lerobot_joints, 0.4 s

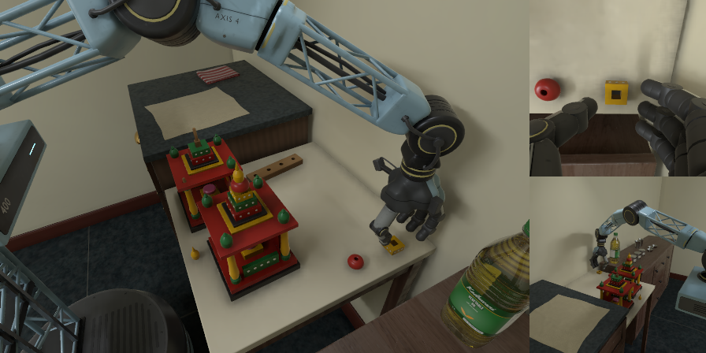R joints 8 69 -22 56 26 56 -33, 914 -271 825, 4 0 -100, 100 5 4, 52, tips 0 -38 176, 30 37 178, 0 37 178, -30 37 178. Torso joints 533. Base. Camera 504 -579 1364, 24 74 -63, 93 -36 -7
{"j1.pos": 8.0, "j2.pos": 69.4, "j3.pos": -22.2, "j4.pos": 56.2, "j5.pos": 26.2, "j6.pos": 56.3, "j7.pos": -33.2, "grip.pos": 34, "thumb_x.pos": 0.0, "thumb_y.pos": -38.4, "thumb_z.pos": 176.0, "index_x.pos": 30.3, "index_y.pos": 36.7, "index_z.pos": 177.8, "middle_x.pos": 0.0, "middle_y.pos": 36.7, "middle_z.pos": 178.0, "ring_x.pos": -30.3, "ring_y.pos": 36.9, "ring_z.pos": 177.9, "t1.pos": 532.6, "forward.pos": 0.0, "left.pos": 0.0, "turn_left.pos": 0.0}

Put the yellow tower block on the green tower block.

{"j1.pos": 8.1, "j2.pos": 71.1, "j3.pos": -21.7, "j4.pos": 56.0, "j5.pos": 26.3, "j6.pos": 54.7, "j7.pos": -33.2, "grip.pos": 29, "thumb_x.pos": 0.0, "thumb_y.pos": -33.4, "thumb_z.pos": 176.0, "index_x.pos": 30.3, "index_y.pos": 31.7, "index_z.pos": 177.8, "middle_x.pos": 0.0, "middle_y.pos": 31.7, "middle_z.pos": 178.0, "ring_x.pos": -30.3, "ring_y.pos": 31.9, "ring_z.pos": 177.9, "t1.pos": 532.6, "forward.pos": 0.1, "left.pos": 0.0, "turn_left.pos": 0.0}
